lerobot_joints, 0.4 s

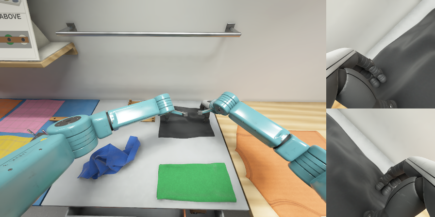R joints 58 34 -54 87 29 -67 44, 629 -216 783, 1 0 -100, 100 -1 1, 42, tips 15 18 124, 21 75 125, 4 75 125. L joints 75 4 -81 67 29 -70 69, 623 -16 781, 2 0 -100, -100 0 -2, 36, tips 15 -22 124, 21 -73 125, 4 -74 125. Torso joints 236. Base. Head 0 45. Camera 179 0 1292, 71 0 -71, 0 -100 0
{"right_j1.pos": 57.9, "right_j2.pos": 33.9, "right_j3.pos": -53.6, "right_j4.pos": 86.7, "right_j5.pos": 29.4, "right_j6.pos": -67.0, "right_j7.pos": 44.4, "right_grip.pos": 43, "right_thumb_x.pos": 15.5, "right_thumb_y.pos": 18.4, "right_thumb_z.pos": 124.4, "right_index_x.pos": 21.4, "right_index_y.pos": 74.8, "right_index_z.pos": 125.2, "right_middle_x.pos": 4.1, "right_middle_y.pos": 75.2, "right_middle_z.pos": 125.1, "left_j1.pos": 75.5, "left_j2.pos": 3.7, "left_j3.pos": -81.4, "left_j4.pos": 66.7, "left_j5.pos": 28.8, "left_j6.pos": -69.8, "left_j7.pos": 69.4, "left_grip.pos": 37, "left_thumb_x.pos": 15.4, "left_thumb_y.pos": -22.1, "left_thumb_z.pos": 124.3, "left_index_x.pos": 21.1, "left_index_y.pos": -72.6, "left_index_z.pos": 125.1, "left_middle_x.pos": 4.1, "left_middle_y.pos": -73.5, "left_middle_z.pos": 124.9, "t1.pos": 235.8, "forward.pos": 0.0, "left.pos": 0.0, "turn_left.pos": 0.0, "pan.pos": 0.1, "tilt.pos": 45.0}

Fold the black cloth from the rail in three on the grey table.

{"right_j1.pos": 57.9, "right_j2.pos": 33.5, "right_j3.pos": -53.7, "right_j4.pos": 85.9, "right_j5.pos": 29.2, "right_j6.pos": -66.4, "right_j7.pos": 44.2, "right_grip.pos": 37, "right_thumb_x.pos": 15.5, "right_thumb_y.pos": 23.2, "right_thumb_z.pos": 123.4, "right_index_x.pos": 21.4, "right_index_y.pos": 71.4, "right_index_z.pos": 124.2, "right_middle_x.pos": 4.1, "right_middle_y.pos": 73.2, "right_middle_z.pos": 125.4, "left_j1.pos": 75.2, "left_j2.pos": 3.6, "left_j3.pos": -81.5, "left_j4.pos": 66.3, "left_j5.pos": 28.6, "left_j6.pos": -69.4, "left_j7.pos": 69.4, "left_grip.pos": 39, "left_thumb_x.pos": 15.3, "left_thumb_y.pos": -20.7, "left_thumb_z.pos": 124.7, "left_index_x.pos": 21.1, "left_index_y.pos": -73.3, "left_index_z.pos": 125.6, "left_middle_x.pos": 4.1, "left_middle_y.pos": -73.2, "left_middle_z.pos": 125.5, "t1.pos": 235.8, "forward.pos": -0.2, "left.pos": 0.0, "turn_left.pos": 0.0, "pan.pos": 0.1, "tilt.pos": 44.9}
